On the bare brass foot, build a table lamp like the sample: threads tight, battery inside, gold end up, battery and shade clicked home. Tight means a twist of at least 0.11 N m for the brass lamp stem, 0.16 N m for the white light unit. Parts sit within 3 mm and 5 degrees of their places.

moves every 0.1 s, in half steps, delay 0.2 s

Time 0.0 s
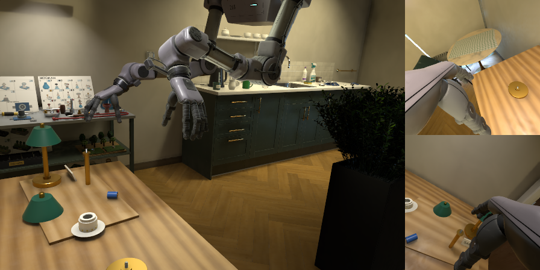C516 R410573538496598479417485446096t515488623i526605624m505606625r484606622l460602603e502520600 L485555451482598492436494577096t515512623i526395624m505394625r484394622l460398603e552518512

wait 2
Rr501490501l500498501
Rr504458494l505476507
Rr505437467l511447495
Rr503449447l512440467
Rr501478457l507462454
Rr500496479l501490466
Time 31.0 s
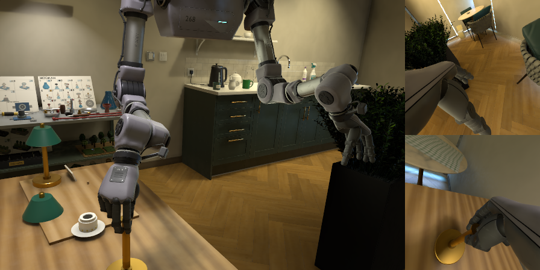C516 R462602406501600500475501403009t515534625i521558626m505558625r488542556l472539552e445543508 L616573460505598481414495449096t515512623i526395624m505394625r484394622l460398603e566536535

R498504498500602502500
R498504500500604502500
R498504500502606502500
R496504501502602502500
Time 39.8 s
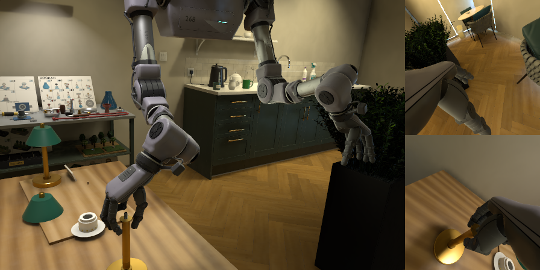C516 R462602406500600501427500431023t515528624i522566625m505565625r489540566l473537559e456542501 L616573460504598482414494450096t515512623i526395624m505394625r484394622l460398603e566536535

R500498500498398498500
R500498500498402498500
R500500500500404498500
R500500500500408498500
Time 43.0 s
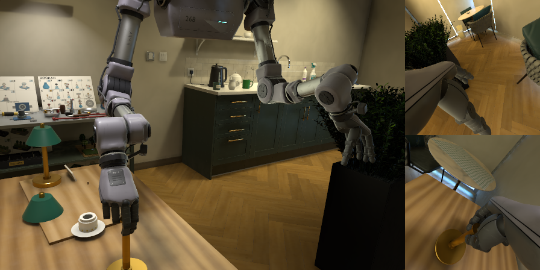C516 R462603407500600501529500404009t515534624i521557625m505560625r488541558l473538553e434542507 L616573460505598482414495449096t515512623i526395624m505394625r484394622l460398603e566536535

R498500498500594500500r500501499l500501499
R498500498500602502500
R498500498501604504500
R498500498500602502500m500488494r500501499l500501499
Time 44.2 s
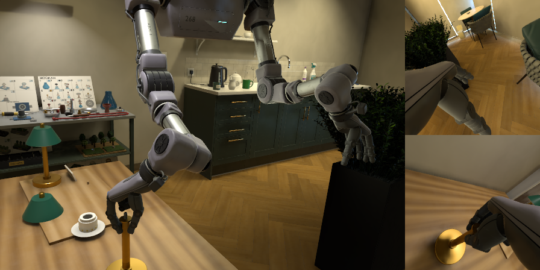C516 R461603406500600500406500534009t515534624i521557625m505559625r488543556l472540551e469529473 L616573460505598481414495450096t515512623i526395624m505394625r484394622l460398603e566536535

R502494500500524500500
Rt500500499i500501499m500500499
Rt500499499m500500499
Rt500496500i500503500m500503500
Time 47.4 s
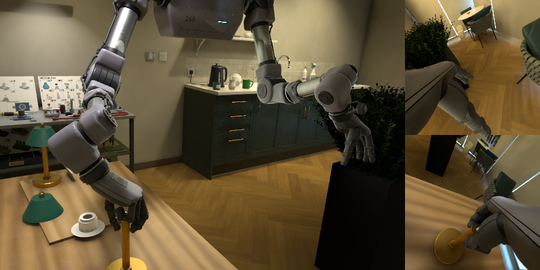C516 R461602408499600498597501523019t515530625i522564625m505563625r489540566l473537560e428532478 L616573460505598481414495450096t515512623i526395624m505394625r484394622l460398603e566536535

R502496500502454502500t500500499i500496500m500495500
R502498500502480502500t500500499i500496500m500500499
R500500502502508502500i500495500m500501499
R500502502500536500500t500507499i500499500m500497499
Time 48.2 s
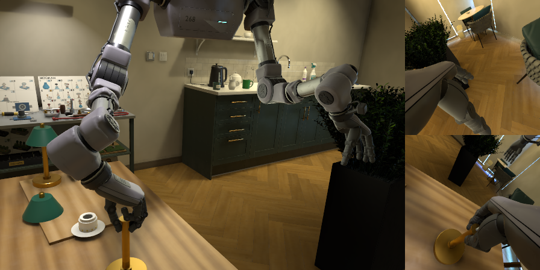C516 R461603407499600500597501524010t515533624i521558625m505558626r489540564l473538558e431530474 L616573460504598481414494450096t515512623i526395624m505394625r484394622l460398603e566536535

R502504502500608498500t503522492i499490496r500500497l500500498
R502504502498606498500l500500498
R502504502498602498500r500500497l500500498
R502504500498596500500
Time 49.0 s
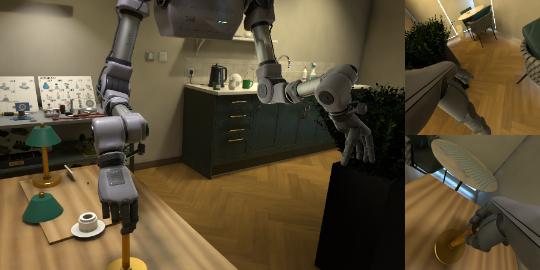C516 R462603407501600501530501405009t515534624i521558625m505558626r488541557l473538553e433542507 L616573460505598481414494449096t515512623i526395624m505394625r484394622l460398603e566536535

R500504498500600502500
R500504498500606502500
R500504498500610502500
R498504498500610502500
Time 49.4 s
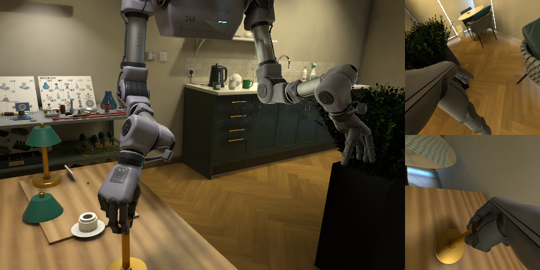C516 R462603407501600500457501410009t515534624i521558625m505558625r488542556l472539551e449543507 L616573460505598481414495449096t515512623i526395624m505394625r484394622l460398603e566536535

R498504500500610502500
R498502500502612502500
R498502500502606502500
R498502500502596502500
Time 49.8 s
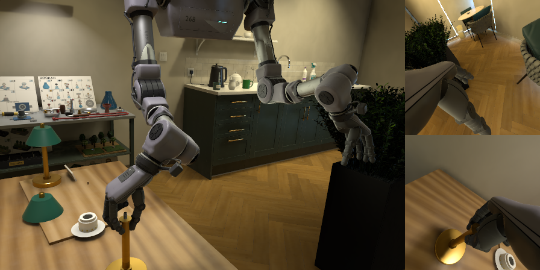C516 R461603407501600499409501460009t515534624i521558625m505558625r488542556l472539551e459540497 L616573460505598481414495450096t515512623i526395624m505394625r484394622l460398603e566536535

R498502500502582502500
R498502500502572502500
R498502502502560502500t504521492i499491497r500501499l500501500
R498502502502548500500
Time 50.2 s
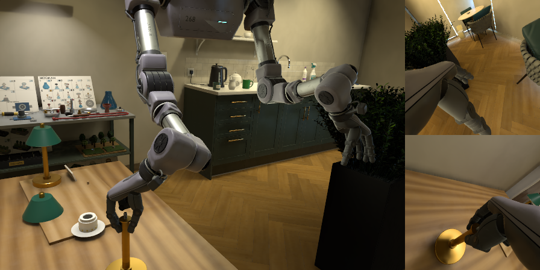C516 R461603406500600499405500532009t514534624i521558625m505558625r488542556l472539551e468530475 L616573460505598481414495450096t515512623i526395624m505394625r484394622l460398603e566536535

R498502502502532500500
hold
Rt506522492
hold
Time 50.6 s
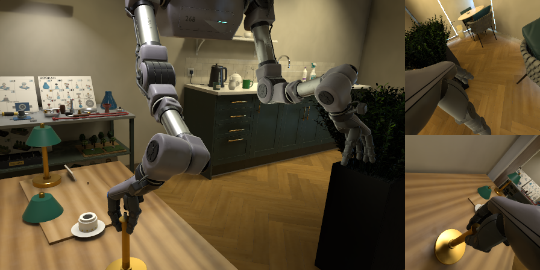C516 R461603407500600499415500553009t514534624i521557625m505558625r488543555l472540551e469525468 L616573460505598481414494450096t515512623i526395624m505394625r484394622l460398603e566536535

hold
R500500500t503511497i500496499m500494498
R500498500t499500500i500499500m500499500
R500496500500500500500t500499500i500501500m500501500
hold
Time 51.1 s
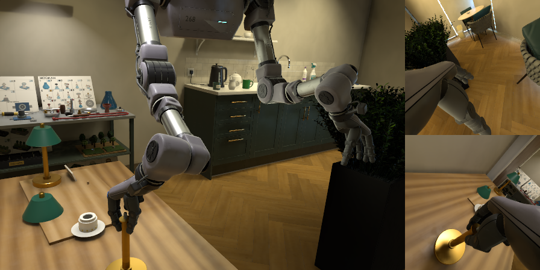C516 R461603407500600500415500553011t513533625i521558625m505559626r488543555l472540551e469524467 L616573460505598481414494450096t515512623i526395624m505394625r484394622l460398603e566536535

Rt500500499i500501499m500501499
R500496498i500501500
R500494498t500496500i500505500m500505500r500500501
R500494500500498500500t501498500i500503500m500503500r500499503l500499502
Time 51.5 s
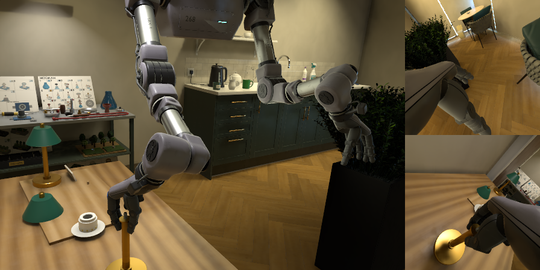C516 R461602407500600500416500553014t513531624i522560625m505560625r488543555l472540551e469525468 L616573460505598481414494450096t515512623i526395624m505394625r484394622l460398603e566536535

R500490500500490500500t501495500i501505500m500506500r500498504l500499504
R500484502500480500500t501494500i501507500m500507500r500499505l500499504
R500474502500466500500t501491500i501510501m500510500r500499505l500499505
R502466500500456500500t501490500i501512500m500510500r500499505l500499504
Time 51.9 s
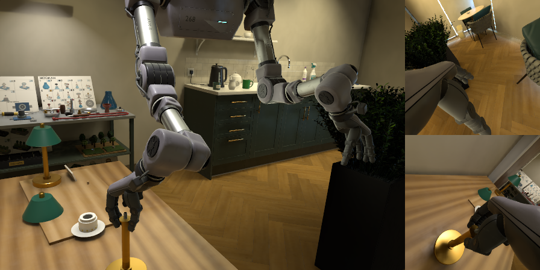C516 R461600406500600499413500549023t514527624i522564625m505565625r488542559l473539554e469526469 L616573460505598481414494450096t515512623i526395624m505394625r484394622l460398603e566536535

R500464500500454500500t500491500i501510500m500509500r500499504l500499503
R497464503500454500500t500501500i500499500m500499500r500499503l500499502
R483474518500458502500t500500501i500500501m500500499
R469486537500462502500t500497500i500503500m500503500
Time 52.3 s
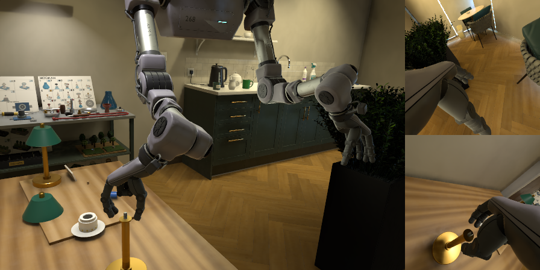C516 R461592407501600500401501515045t515517624i523577625m505577625r489540565l473538559e466534481 L616573460504598482414494450096t515512623i526395624m505394625r484394622l460398603e566536535

R450504560500456500500t500492500i501508500m500509500
R436518573498448500500t500490500i501510500m500510501
R433530578500444500500t500491500i501509500m500509500
R433540578500440500500
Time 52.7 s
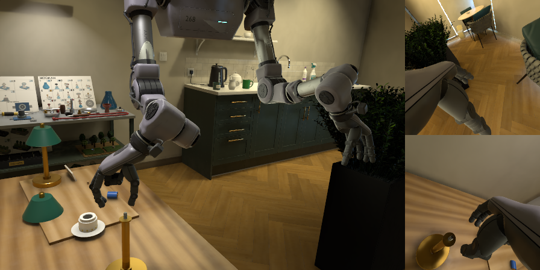C516 R453591416500600500401500487053t515513624i524581625m505581625r489540566l473537559e458540495 L616573460504598481414494450096t515512623i526395624m505394625r484394622l460398603e566536535

R438548573500442500500
R440554572500444500500
R441558568498442500500
R441564568498442500500
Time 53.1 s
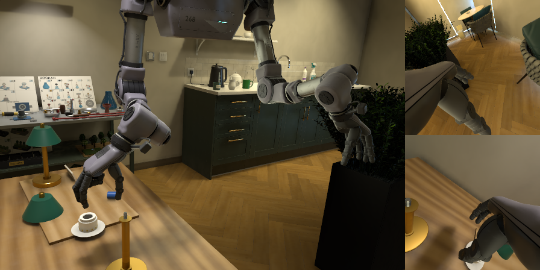C516 R437601434500600500419500441068t515506625i524588625m505589625r489540566l473537559e434542527 L616573460504598482414494450096t515512623i526395624m505394625r484394622l460398603e566536535

R448562560500448498500
R456560552500452498500
R467546538500464498500
R477532525500476498500
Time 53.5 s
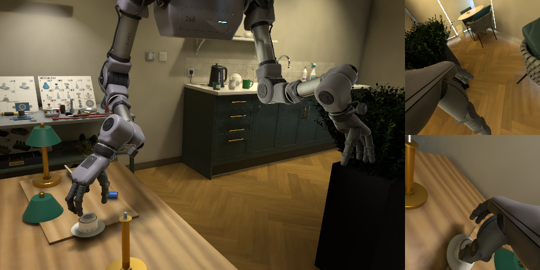C516 R427613446500600500445500416068t515506625i524588625m505589625r489540566l473537559e420536539 L616573461504598482414494450096t515512623i526395624m505394625r484394622l460398603e566536535

R488518511500488498500
hold
hold
hold
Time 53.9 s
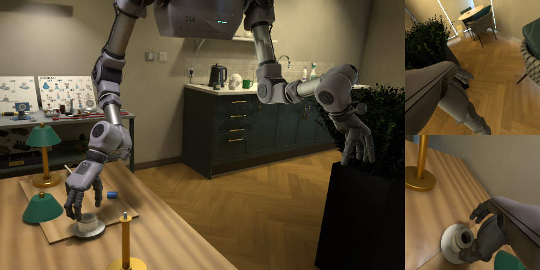C516 R423619451500600500459500409068t515506625i524588625m505589625r489540566l473537559e413532542 L616573460505598482414494450096t515512623i526395624m505394625r484394622l460398603e566536535

R500518502
R501532504
R501530504
R500518502
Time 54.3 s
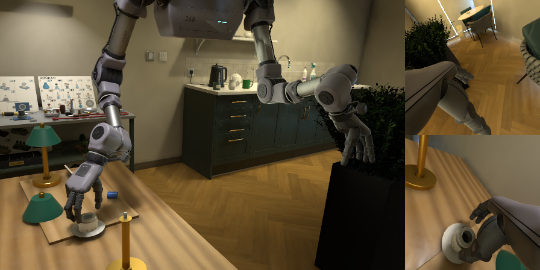C516 R423621451500600500459500409068t515506625i524588625m505589625r489540566l473537559e414532542 L616573460505598481414494450096t515512623i526395624m505394625r484394622l460398603e566536535

R500516500
R500518500
R500520500
R500518500t500502500i500498500m500498500
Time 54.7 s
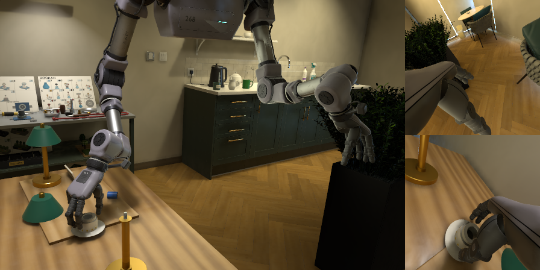C516 R423626451500600500459500409068t515506625i524588625m505589625r489540566l473537559e416534540 L616573460505598481414495450096t515512623i526395624m505394625r484394622l460398603e566536535

R500514500t500505500i500495500m500495500
R500510500t500505500i500498500m500497500
Rt500501500m500499500
Ri500499500m500499500
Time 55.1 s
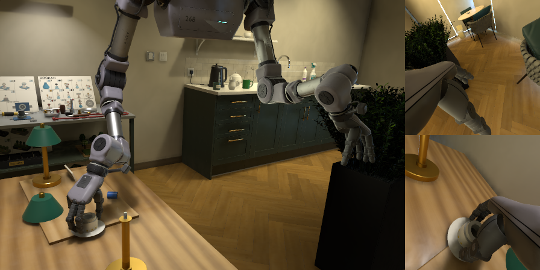C516 R423630451500600500459500409060t515509625i524585625m505585625r489540566l473537559e418535539 L616573460505598481414495450096t515512623i526395624m505394625r484394622l460398603e566536535

Rt501508500i500495500m500495500r500500499l500500499
Rt500501500i500499500m500499500r500500501l500500501
Rt500503500i500498500m500498500r500500501l500501500
Ri500499500m500499500r500500501l500500501
Rt500504500i500495500m500495500
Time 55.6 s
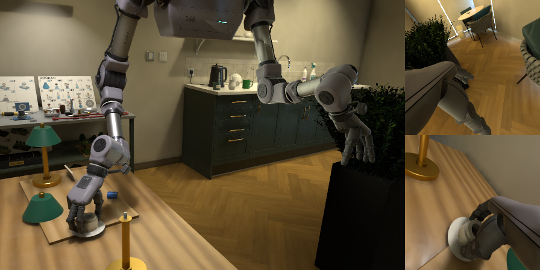C516 R423630451501600500459500409054t515513625i524582625m505582625r489540565l473537559e418535539 L616573460505598481414494450096t515512623i526395624m505394625r484394622l460398603e566536535

Rt500504500i500495500m500495500
Rt500504500i500495500m500495500
Rt500504500i500495500m500495500
Rt500499500i500495500m500500499
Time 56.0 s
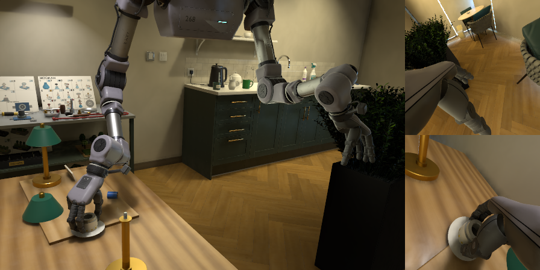C516 R423630451500600500459500409048t515515625i523578625m505578625r489540566l473537560e418535539 L616573460505598481414494450096t515512623i526395624m505394625r484394622l460398603e566536535

Rt500502500i500499500m500499500
Rt501511498i500496499m500495499r500500498l500500498
Rt501520496i499493498m500491498r500500497l500500497
R500498500t502523495i499490498m500489497r500500497
R500488500t501521496r500500497l500500497
R500478500t501522496i499489499m500488497r500500497
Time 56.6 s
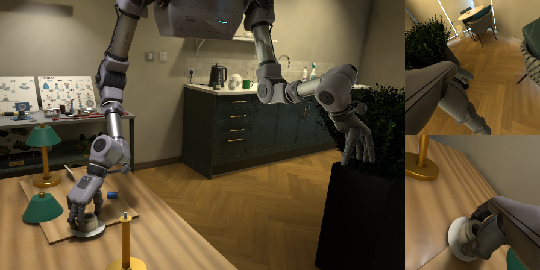C516 R423630451500600500459500409044t515517624i523575625m505577625r489540564l473537558e418535539 L616573460505598481414494450096t515512623i526395624m505394625r484394622l460398603e566536535

R500470500r500500497l500500498
R500466500i499489498r500500497l500500498
R500460500
R500458500r500501497l500501498
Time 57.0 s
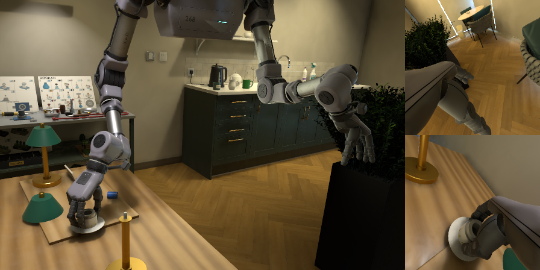C516 R423625451501600500459500409043t514517624i523575626m505577625r489540560l473537555e415533541 L616573460505598481414494450096t515512623i526395624m505394625r484394622l460398603e566536535

R500464500
R500476500
R500490500t503522495r500501499l500501498
hold
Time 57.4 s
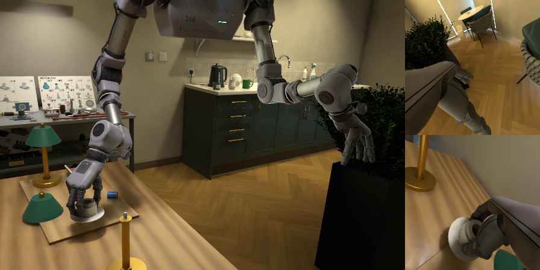C516 R423617451501600500459500409043t514517624i523575625m505576625r488541558l473538553e412531543 L616573460505598481414494450096t515512623i526395624m505394625r484394622l460398603e566536535

R500500500
Rr500501499l500501499
R502498498500498502500
R506488490500484500500
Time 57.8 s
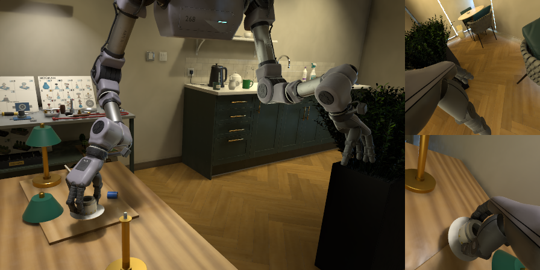C516 R423616451500600500459500409043t515517624i523575625m505576625r488542557l472539551e412531544 L616573460505598481414495450096t515512623i526395624m505394625r484394622l460398603e566536535

R513474483500466500500
R519462475500448500500
R526454470500434500500
R529450465500426500500
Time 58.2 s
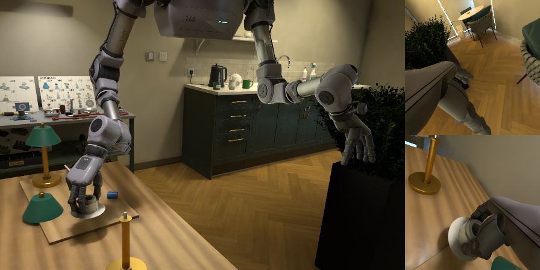C516 R425613449500600500475500403043t515517624i523575625m505576625r488543556l472540550e407529542 L616573460505598481414494450096t515512623i526395624m505394625r484394622l460398603e566536535

R529450463500426498500
R531450463500428498500
R533450462500426498500
R534454460502426498500
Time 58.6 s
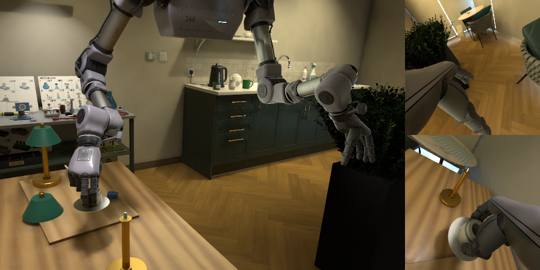C516 R432602442500600500529500404043t515517624i523575625m505576625r488543556l472540550e395523533 L616573461505598482414494450096t515512623i526395624m505394625r484394622l460398603e566536535

R534454458502428500500
R534456458500428500500
R536458457500426498500
R536462457502428498500
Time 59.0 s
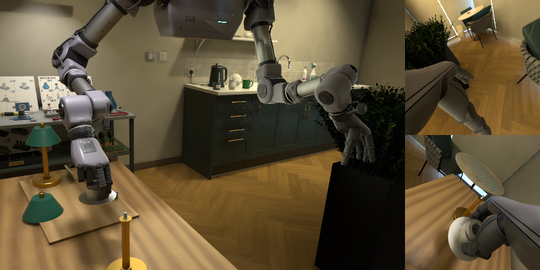C516 R438594434500600500569500428043t515517624i523575625m505576625r488543556l472540550e387518519 L616573460505598482414495450096t515512623i526395624m505394625r484394622l460398603e566536535

R537466455502428500500
R540470450502426500500
R542476450502426498500
R542484450502426498500
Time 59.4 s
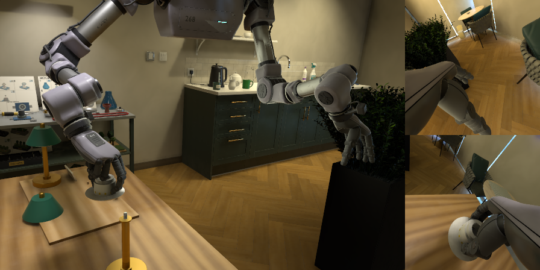C516 R447585424500600499598500481043t515517624i523575625m505576625r488543556l472540550e393520496 L616573460505598482414495449096t515512623i526395624m505394625r484394622l460398603e566536535

R544494448500428500500
R541506454500434502500
R537512461500440502500
R529514471502454502500
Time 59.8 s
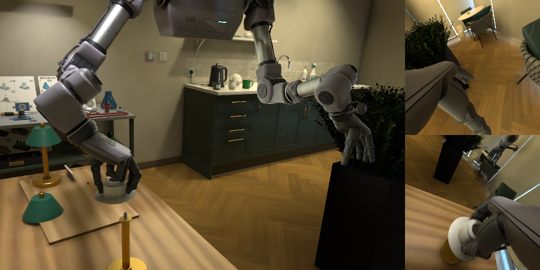C516 R456583413502600499594499534043t515517624i523575625m505576625r488543556l472540550e418528477 L616573460505598481414495449096t515512623i526395624m505394625r484394622l460398603e566536535

R519512482502468502500
R509506492500484502500
hold
R500500500
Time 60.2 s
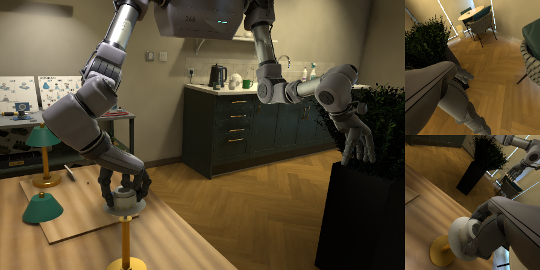C516 R461585408502600500580498559043t515517624i523575625m505576625r488543556l472540550e432527468 L616573460505598481414495449096t515512623i526395624m505394625r484394622l460398603e566536535

hold
R500502500
R500508500500500502500
R500516500499500504500
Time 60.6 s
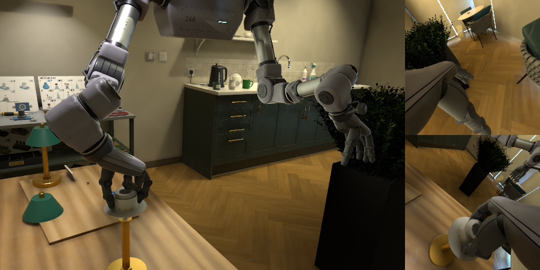C516 R461586407501600500579499561043t515517624i523575625m505576625r488543556l472540550e434526468 L616573460505598481414494450096t515512623i526395624m505394625r484394622l460398603e566536535

R502516500
R502514500
R500510500
R500510500
